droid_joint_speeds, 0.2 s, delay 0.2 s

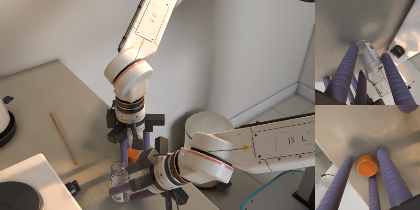R joints 101 33 63 73 80 86 -102, 725 -228 12, 0 0 -100, 92 38 0, 54. L joints 96 9 60 61 -36 -27 -57, 809 -133 41, 36 -64 -68, 92 14 37, 51. Torso joints 773. Camera 1068 317 665, -48 -63 -61, -79 61 1

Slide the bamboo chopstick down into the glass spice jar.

[0.00, -0.02, 0.00, -0.05, 0.01, 0.01, -0.03, 0.53, 0.00, 0.00, 0.00, 0.00, 0.00, 0.00, 0.00, 0.67, 0.000]
